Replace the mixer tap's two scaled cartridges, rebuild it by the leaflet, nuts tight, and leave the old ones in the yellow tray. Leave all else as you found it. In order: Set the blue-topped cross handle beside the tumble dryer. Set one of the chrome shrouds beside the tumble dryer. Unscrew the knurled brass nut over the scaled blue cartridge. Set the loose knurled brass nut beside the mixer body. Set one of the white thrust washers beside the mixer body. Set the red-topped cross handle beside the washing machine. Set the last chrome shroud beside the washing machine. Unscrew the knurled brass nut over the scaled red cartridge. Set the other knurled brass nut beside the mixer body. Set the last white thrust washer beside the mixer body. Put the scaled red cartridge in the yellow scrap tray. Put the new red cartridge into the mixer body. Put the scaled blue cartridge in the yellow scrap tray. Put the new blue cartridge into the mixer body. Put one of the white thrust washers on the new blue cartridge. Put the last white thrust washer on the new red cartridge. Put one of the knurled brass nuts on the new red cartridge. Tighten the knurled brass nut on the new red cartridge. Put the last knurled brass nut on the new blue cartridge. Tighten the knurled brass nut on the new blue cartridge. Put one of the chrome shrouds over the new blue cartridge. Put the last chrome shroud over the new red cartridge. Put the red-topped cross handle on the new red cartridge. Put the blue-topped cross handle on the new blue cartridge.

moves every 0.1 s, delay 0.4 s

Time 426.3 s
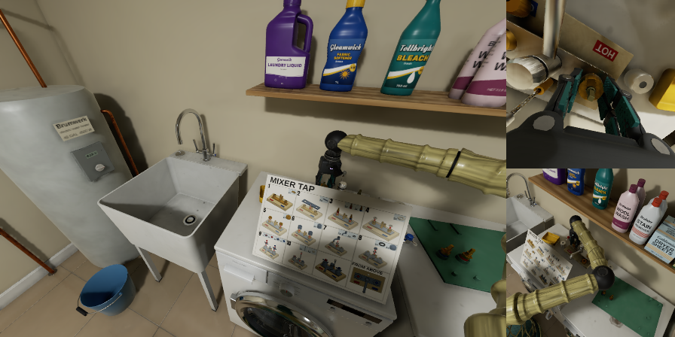C534 R582635413499600501400499508039e655564317

R501499499500448500500
R501499499500447500500e502503498
R501499499500448500500
R501499499500448499500e502503498
R501499499500447499500
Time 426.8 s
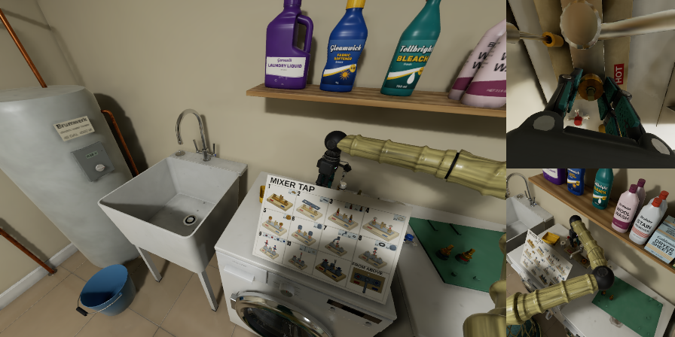C534 R582635413500600500438500422039e656565318

R502499499500447500500
R502499500500448500500e502503498
R501499500500448500500
R501499500501448500500
R501499500501447500500e502503498
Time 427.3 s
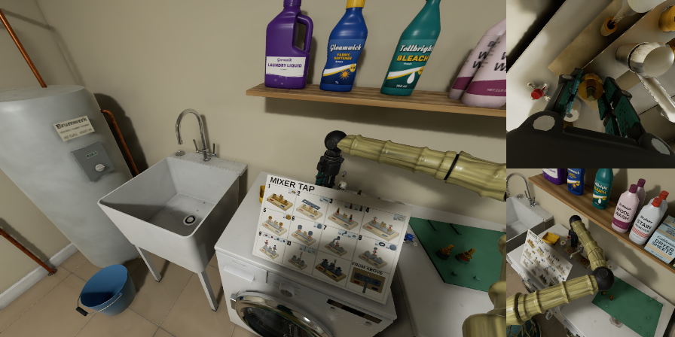C534 R582635412500600500531500405039e656566318

R501499500500447500500
R501499500500448500500
R501499500500452500511e502503498
R501499500500469500500
hold
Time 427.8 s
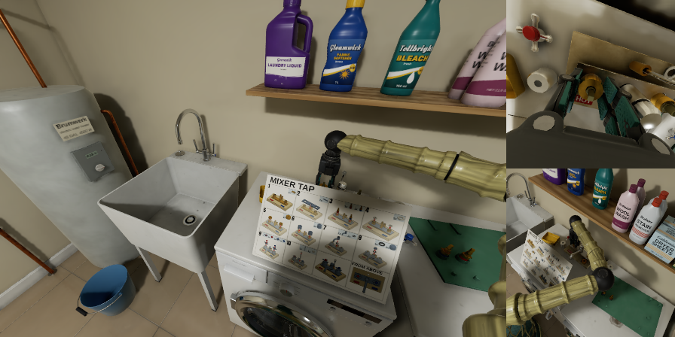C534 R582635412500600500596500473039e656567318

hold
R498499500500504500500
R499500500500521500500
R500500500501540500500e501500499
R499499499501549500500
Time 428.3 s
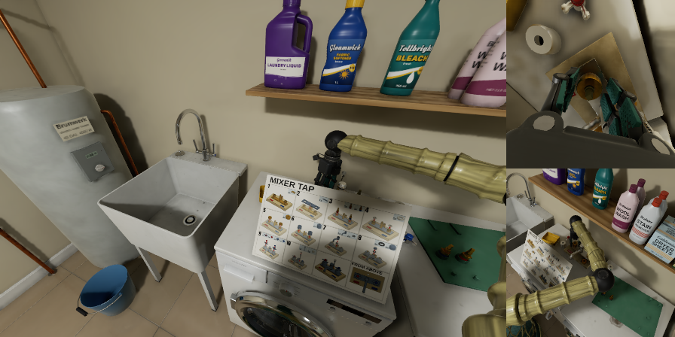C534 R582635412500600500592500538050e656568318

R499499499500551500500
R499499500500551500500e499499501
R499500500500551500500
R500501499500551500500
R500499500500551500500e500499500
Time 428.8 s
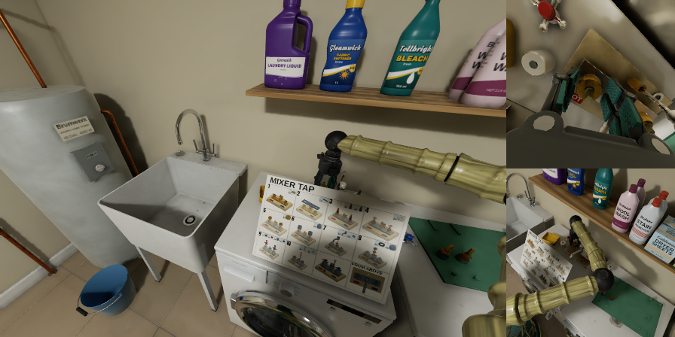C534 R582635412500600500599500490050e656567317

R499499500500551499500
R499499500500550499500e500499500
R499499499500550500500
R500499499500551500500e500500500
R500499500500551500500
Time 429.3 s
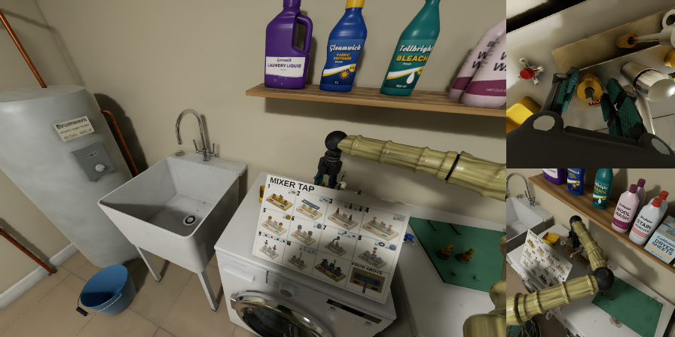C534 R582635413500600500549500413050e656566318

R499500500500551500500
R499499500500551499500e499499501
R499500499500550499500
R499500500500551500500
R499499500501551500500e500499500
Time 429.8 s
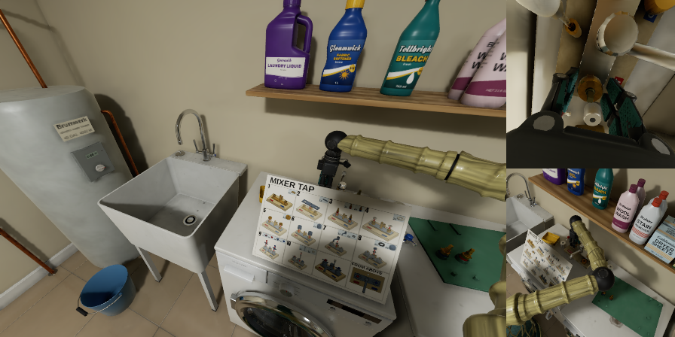C534 R582635413500600500458500409050e656565318

R499499500501550500500
R499500499500550500500
R499500499500551500500e499499501
R499499500500551500500
R500499500500551500500
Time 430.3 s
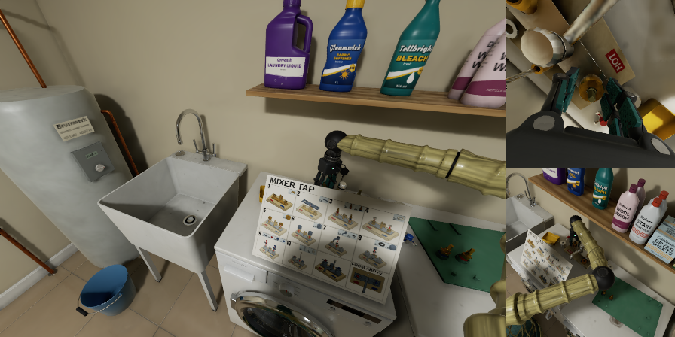C534 R582635413500600500402500483050e655564318

R500499500500550500500e500497499
R499500499500550500500
R500500499500551500500e500500500
R500498500500551500500
R500499500500551499500e499498501
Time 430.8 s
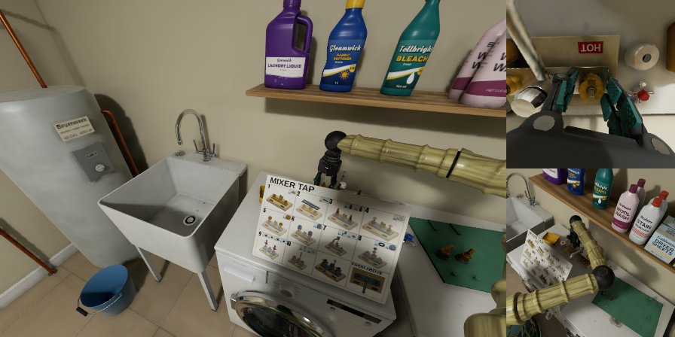C534 R582635413500600500429500570050e655562318

R499499500500550499500
R499500500501537500500
R499499500501517500500
hold
R499500499500500500480
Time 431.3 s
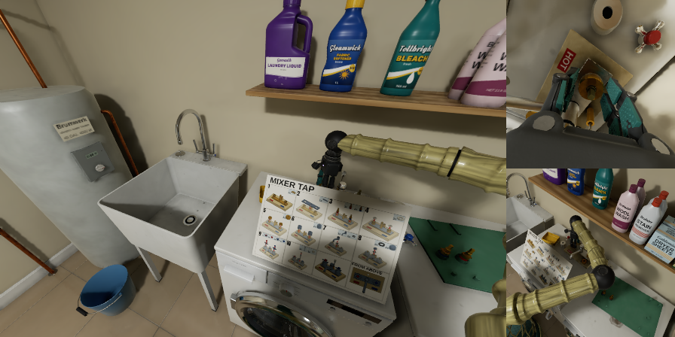C534 R582635413500600500516500599050e655561318

hold
hold
hold
hold
hold
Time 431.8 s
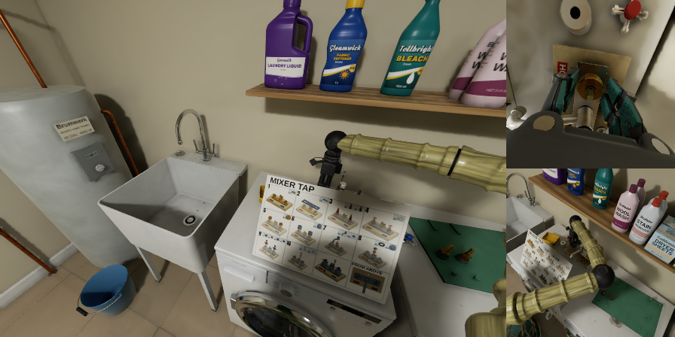C534 R582635412500600500548500588050e655560318

R500499500499479500500e500504501
R500499500499457500500
R500499500500449500500e501505500
R500499499500450500500
R500499499500450500500
R500499499500449500500e500504501
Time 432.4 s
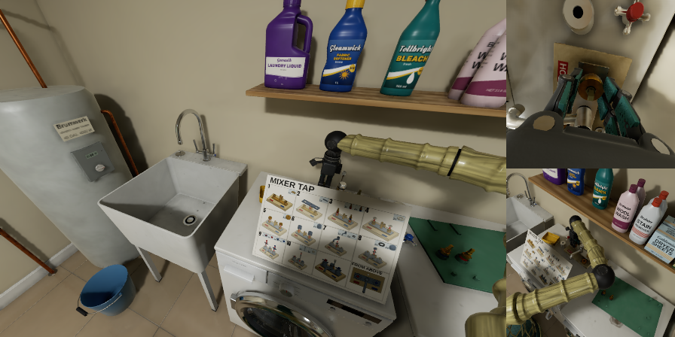C534 R582635413500600500537500593039e655561318

R500499499500449500500
R500499499500449500500
R500499499500449500500e500502500
R500499499499449500500
R500499498499450500500e500504501
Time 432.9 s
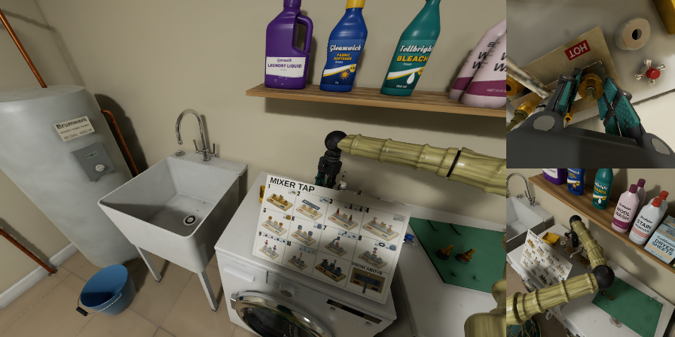C534 R582635413500600500446500584039e655563318

R500499498500449500500
R501499498500449500500e502503498
R501499498500449500500
R501499499499450500500e500504501
R501499499499450499500
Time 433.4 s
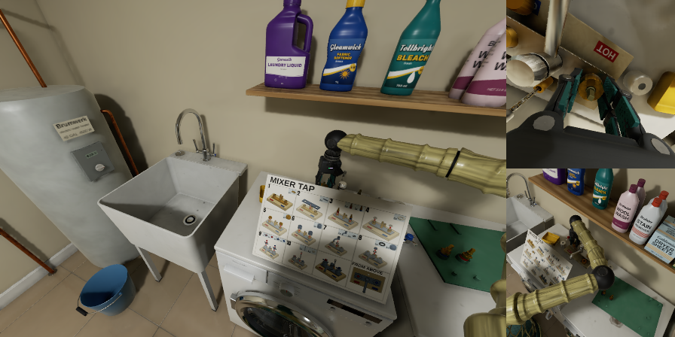C534 R582635413500600500400500505039e655563318

R501499499500449500500
R501499499500449500500e501502499
R502499499500449499500
R502499499500449499500e500504501
R501499499500449499500
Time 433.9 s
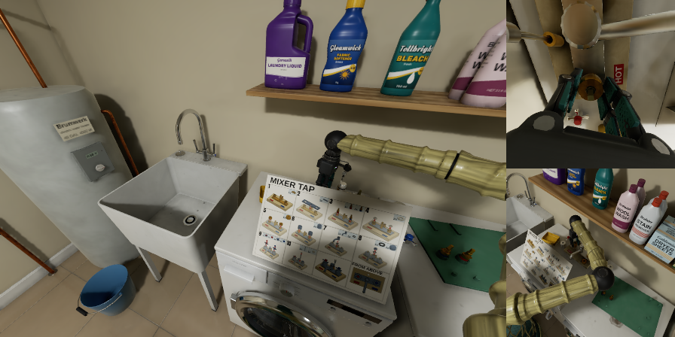C534 R582635413500600500438500421039e655565318

R501499500500449500500
R501499500500449500500e500502500
R501499500500450499500
R501499500500450499500e501502499
R501499500500449500500
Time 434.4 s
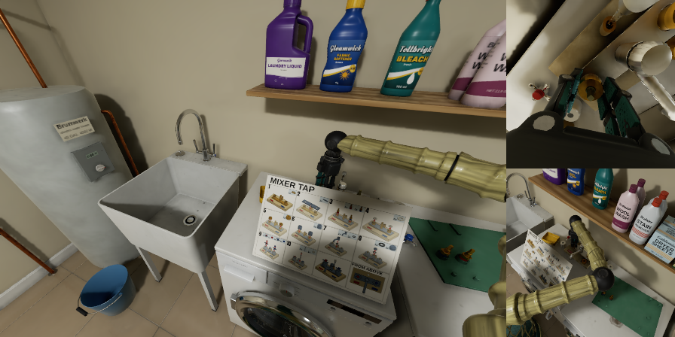C534 R582635412500600500528500404039e656566318

R501499500500449500500e501502499
R501499500500449500500
R501499500500450500511e501502499
R501499500500462500500
R500499500500483500500
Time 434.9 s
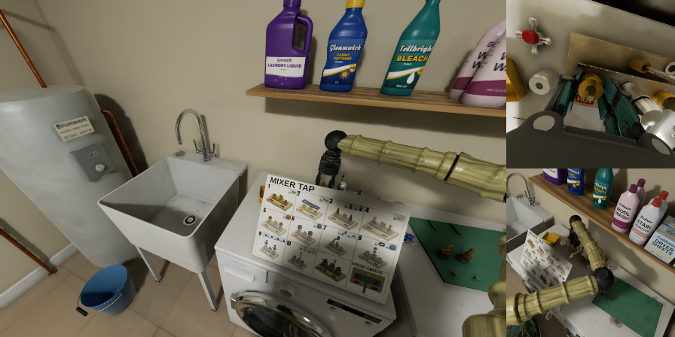C534 R582635412500600500595500468039e656567318

hold
hold
R499500500500513500500
R500500499500534500500e501501499
R500499499500547500500
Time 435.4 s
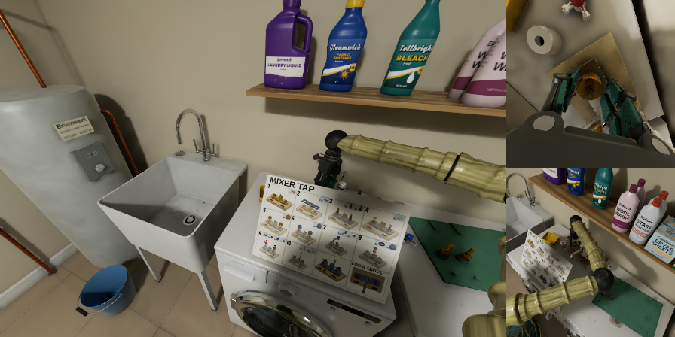C534 R582635413500600500592500538050e656567318

R499499500500550499500e500499500
R499499500500551499500
R499500500500551500500e500499500
R499499500501551500500
R500500500501551499500e500499500
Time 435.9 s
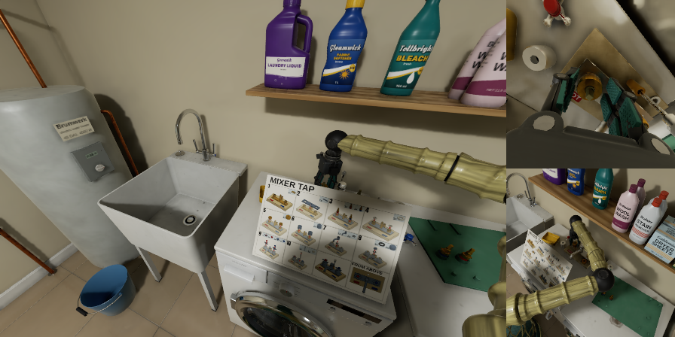C534 R582635412500600500600500497050e656567317

R499499500500551499500
R499500499500551500500e499499501
R499499499500551500500
R500500499500550500500e500500500
R499499500500550500500
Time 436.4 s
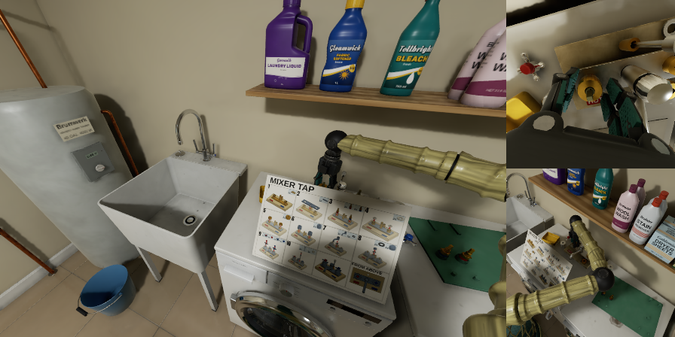C534 R582635413500600500556500417050e656566318

R499499500500551500500e500500500
R499499500500551499500
R500500499500551499500
R499499500501551500500e500499500
R499499499500550500500
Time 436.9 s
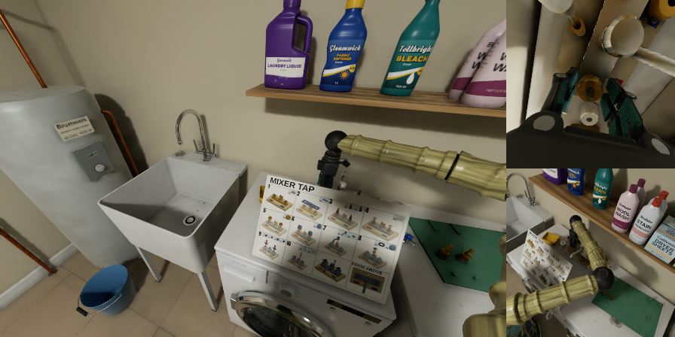C534 R582635412500600500465500406050e656565318

R500500499500550500500
R500500500500550500500e500497499
R499499500500551500500e500501500
R499499500500551500500
R499499500500550499500e499498501
